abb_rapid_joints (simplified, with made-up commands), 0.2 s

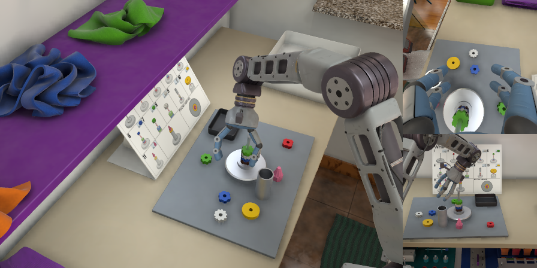R joints 49 38 86 25 86 -54, 718 -318 989, 3 61 -79, 100 -5 0, 80, tips 18 -48 147, 18 48 147, -18 48 147, -18 -48 147. Torso joints 369. Base. Camera 669 422 1821, 14 -69 -71, -98 -19 -1
MoveAbsJ [48.7,37.6,85.7,25.3,86.0,-54.2], v10, fine, tool0;
g_MoveTo 79.8;
Set_thumb [18.3,-48.0,146.7];
Set_index [18.4,47.8,146.7];
Set_middle [-18.4,47.9,146.6];
Set_ring [-18.4,-48.2,146.6];
Set_torso [369.1];
Set_base [0.0,0.0,0.0];

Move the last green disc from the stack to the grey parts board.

MoveAbsJ [52.3,37.1,80.9,25.7,90.5,-50.6], v300, fine, tool0;
g_MoveTo 80.3;
Set_thumb [18.3,-48.2,146.7];
Set_index [18.4,48.2,146.7];
Set_middle [-18.4,48.3,146.6];
Set_ring [-18.4,-48.5,146.5];
Set_base [0.0,0.1,0.0];
